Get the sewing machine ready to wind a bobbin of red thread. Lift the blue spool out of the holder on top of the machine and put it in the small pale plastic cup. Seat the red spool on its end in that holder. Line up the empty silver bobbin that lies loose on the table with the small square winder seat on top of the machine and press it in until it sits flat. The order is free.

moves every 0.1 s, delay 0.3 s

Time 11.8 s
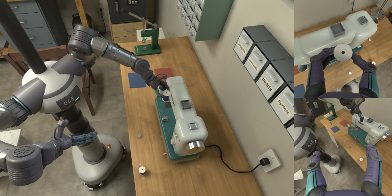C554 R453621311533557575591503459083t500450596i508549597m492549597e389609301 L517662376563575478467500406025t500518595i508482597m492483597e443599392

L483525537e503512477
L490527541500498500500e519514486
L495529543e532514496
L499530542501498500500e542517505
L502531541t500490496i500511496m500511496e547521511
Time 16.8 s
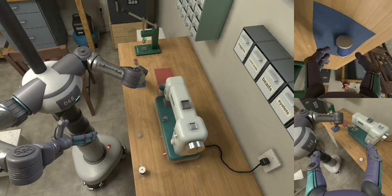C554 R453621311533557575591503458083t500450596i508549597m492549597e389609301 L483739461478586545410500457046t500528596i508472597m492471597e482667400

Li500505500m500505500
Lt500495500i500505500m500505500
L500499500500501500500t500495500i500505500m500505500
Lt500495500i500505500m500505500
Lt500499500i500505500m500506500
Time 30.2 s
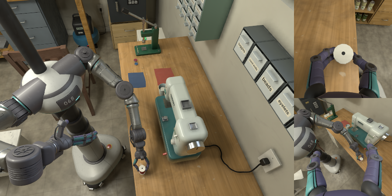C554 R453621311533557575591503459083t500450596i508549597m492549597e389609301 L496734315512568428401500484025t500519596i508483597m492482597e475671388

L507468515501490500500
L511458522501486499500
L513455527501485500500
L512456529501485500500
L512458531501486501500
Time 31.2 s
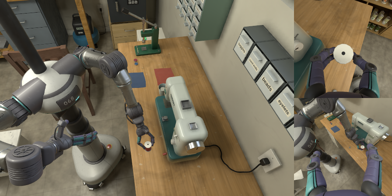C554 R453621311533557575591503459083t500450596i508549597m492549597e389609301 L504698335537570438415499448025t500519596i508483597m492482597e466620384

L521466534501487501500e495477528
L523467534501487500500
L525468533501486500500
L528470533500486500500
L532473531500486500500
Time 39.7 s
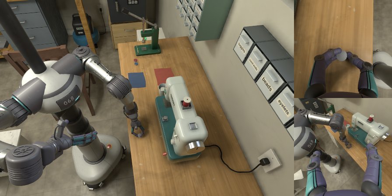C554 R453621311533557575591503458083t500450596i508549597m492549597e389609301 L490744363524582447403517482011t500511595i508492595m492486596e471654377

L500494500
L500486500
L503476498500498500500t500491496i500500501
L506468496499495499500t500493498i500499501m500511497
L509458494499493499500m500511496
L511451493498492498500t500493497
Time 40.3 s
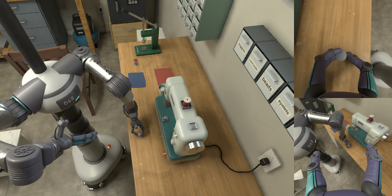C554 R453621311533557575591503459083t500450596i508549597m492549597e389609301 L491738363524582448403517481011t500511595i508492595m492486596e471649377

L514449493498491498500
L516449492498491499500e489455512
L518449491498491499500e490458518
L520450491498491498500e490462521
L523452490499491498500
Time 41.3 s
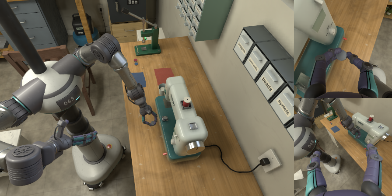C554 R453621311533557575591503459083t500450596i508549597m492549597e389609301 L511688353544577454415520451011t500511595i508492596m492486597e463610392

L543470487499491498500e521516510
L546476487499491498500e521524499
L545485487498492499500e520533491
L544492489498492499500
L537501493499493498500
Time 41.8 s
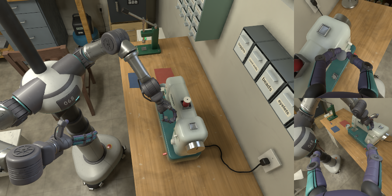C554 R453621311533557575591503458083t500450596i508549597m492549597e389609301 L532670347554574460425521437011t500511595i508492596m492486597e473616399

L527510497499494498500
L515510499
L507505500
hold
Li500498500m500512495
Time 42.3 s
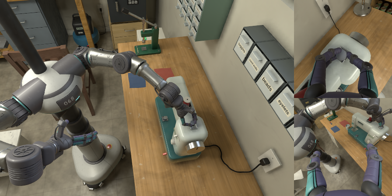C554 R453621311533557575591503458083t500450596i508549597m492549597e389609301 L549672343559572465433520429011t500511595i508492596m492486597e479635392

hold
hold
hold
L499501500
L498503500
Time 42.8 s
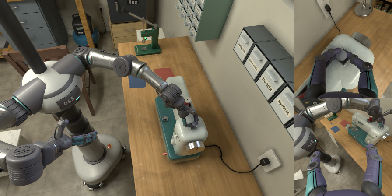C554 R453621311533557575591503459083t500450596i508549597m492549597e389609301 L550672343560572464433521429012t500511595i508491595m492486596e479637391

L499504500
L500503500
L500503500
L499503500
L499502501500499500500
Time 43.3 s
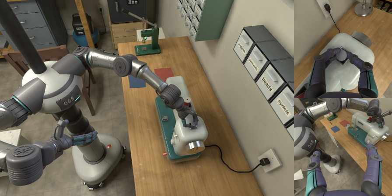C554 R453621311533557575591503458083t500450596i508549597m492549597e389609301 L549674343560572464433521429012t500511595i508490595m492486596e479637392

hold
hold
Lt500495498i500500501m500509497
L500500500t500498499i500500501m500503499
Lt500501500i500499500m500499500
hold
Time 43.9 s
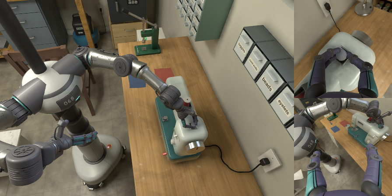C554 R453621311533557575591503458083t500450596i508549597m492549597e389609301 L549675343560572465433521428012t500511595i508490595m492486596e479636392

Lt500501500i500498500m500499500
Lt500502500i500498500
Lt500503500i500497500m500498500
Lt500504500
hold
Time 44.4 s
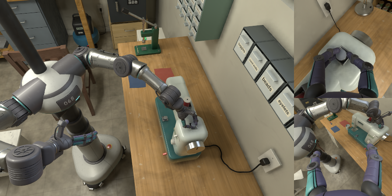C554 R453621311533557575591503459083t500450596i508549597m492549597e389609301 L549675343560572465433521428014t500512595i508489596m492484597e479637392

Lt500504501m500501500
Lt500504501
L499497500m500502500
L499493500t500505502
L498491498t500502501
L497492496t500499500
L496496493
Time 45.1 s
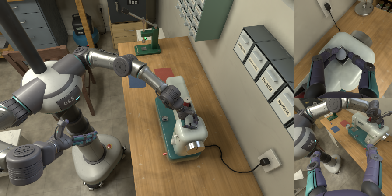C554 R453621311533557575591503459083t500450596i508549597m492549597e389609301 L549673343560572465433521428020t500516595i508487596m492483597e479636392

L495499492t500499500i500498501
L497500495t500501500
Li500497501m500499500
hold
hold
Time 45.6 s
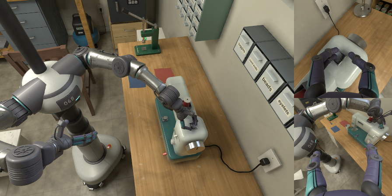C554 R453621311533557575591503459083t500450596i508549597m492549597e389609301 L548672340560572465433521428020t500516596i508485596m492484597e478636390

L499500500
L499503500
L500505500
L500507501
L500508500m500502500
L500509500
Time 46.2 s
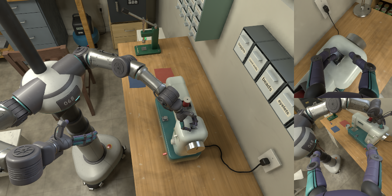C554 R453621311533557575591503459083t500450596i508549597m492549597e389609301 L547673340560572465433521428023t500517596i508484597m492482597e478636390

L500509500
L500511501m500503501
L501512501
L501512501m500505502
L501513501
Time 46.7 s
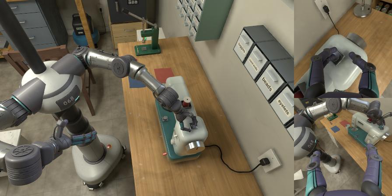C554 R452621311533557575591503458083t500450596i508549597m492549597e389609301 L547673340561571465434522429024t500517596i508484597m492481596e478636390

Lm500505502
Lm500506502
L501514501
hold
Lm500506503
Lm500507503
L500512501t500504501i500497500m500504503
L500504501t500507501i500493500m500499503
L498493502t500510500i500490500m500494502
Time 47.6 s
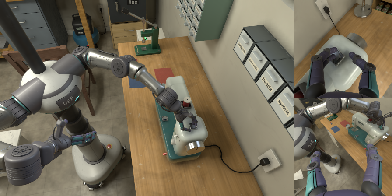C554 R452621311533557575591503459083t500450596i508549597m492549597e389609301 L547673340562570465434523429023t500517596i508484597m492481596e478636390

L490480507t500511500i500488500m500489501
L479470513m500489499
L469473519m500492498
L466481521m500496498
L470488519e476463515
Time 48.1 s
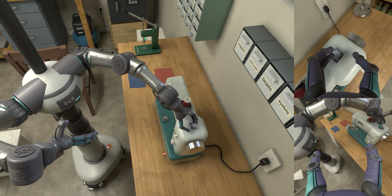C554 R453621311533557575591503459083t500450596i508549597m492549597e389609301 L544668342560572465433521429042t500527596i508473597m492475599e476625395

L476492515e480474509
L487496508e489487505
hold
L500500500
hold
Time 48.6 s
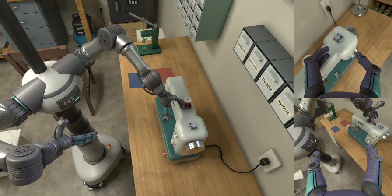C554 R453621311533557575591503459083t500450596i508549597m492549597e389609301 L529659351560572465433521428050t500530596i508470597m492470597e466607402

L501501499t500498500i500502500m500502500
L508503495t500494500i500506500m500505500
L518506489t500491500i500509500m500509500
L528510483t500489500i500511500m500511500
L533514480t500498500i500502500m500502500
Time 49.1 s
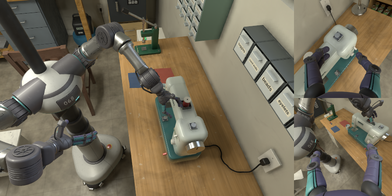C554 R453621311533557575591503458083t500450596i508549597m492549597e389609301 L530660351560572465433521428048t500530596i508470597m492470597e467609401

L531519481t500493498i500506499m500506499
L525522485t500497500i500502500m500502500
L516520491t500499500i500501500m500501500
L508515496t500495499i500504499m500505499
L502507499t500499500i500502500m500502500
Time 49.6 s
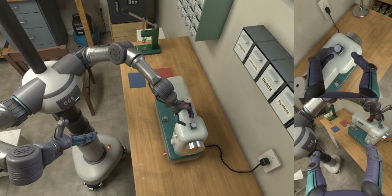C554 R453621311533557575591503458083t500450596i508549597m492549597e389609301 L543666343560572465433521429031t500521596i508479597m492478597e477626394

L500502500t500498500
Lt500493498i500505499m500505499
Lt500499500i500501500m500501500
L500500500t500502500
L500503500
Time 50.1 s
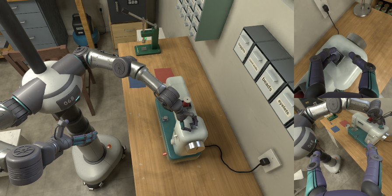C554 R453621311533557575591503459083t500450596i508549597m492549597e389609301 L548673340560572465433521428023t500516596i508483597m492482597e479637390

L500505500t500503501m500499501
L500508501
L500510501
L500512501
L501513501500500502500
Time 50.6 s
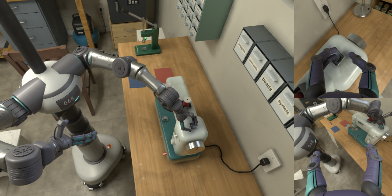C554 R452621311533557575591503458083t500450596i508549597m492549597e389609301 L548673340560571465433521428022t500517596i508484596m492483596e479637390

Lm500501502
L501513502
Lm500501503
L501514502m500502503
Lm500502504
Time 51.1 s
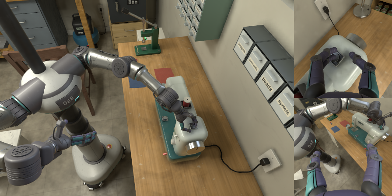C554 R452621311533557575591503459083t500450596i508549597m492549597e389609301 L547673340561571464433522429023t500517596i508484596m492482595e479637390

hold
hold
L501514501
Lm500502503
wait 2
L501504502t500502500i500497500m500500503
L499494503t500506500i500494500m500495503
L491481507t500509500i500491500m500490502
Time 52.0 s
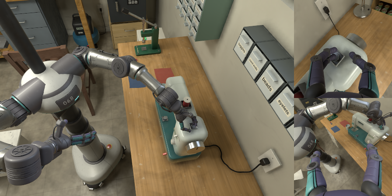C554 R452621311533557575591503459083t500450596i508549597m492549597e389609301 L547673340562570465434522429023t500517596i508484596m492482596e479637390

L480470512t500511500i500489500m500487499
L470472518t500509500i500490500m500490498
L466480521m500494498
L469487520i500497500m500498498
L475492515e479473510
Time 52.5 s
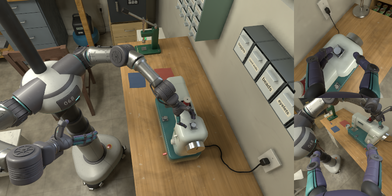C554 R453621311533557575591503459083t500450596i508549597m492549597e389609301 L540663345560572465433521429045t500528596i508473597m492472598e475620398

L485496508
hold
hold
hold
hold
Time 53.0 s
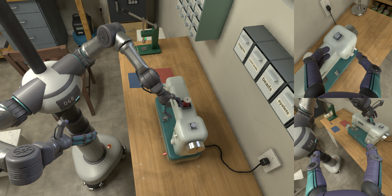C554 R453621311533557575591503459083t500450596i508549597m492549597e389609301 L529659351560572464433520428050t500531596i508470597m492470597e467608403

hold
hold
hold
hold
hold
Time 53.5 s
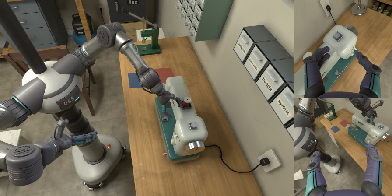C554 R453621311533557575591503459083t500450596i508549597m492549597e389609301 L529659351560572465433520429050t500531596i508470597m492470597e467608403

hold
hold
hold
hold
hold
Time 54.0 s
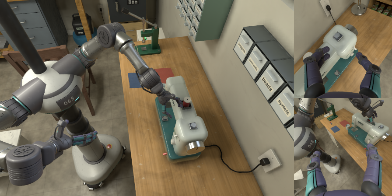C554 R453621311533557575591503458083t500450596i508549597m492549597e389609301 L529659351560572465433520429050t500531596i508470597m492470597e467608403

done
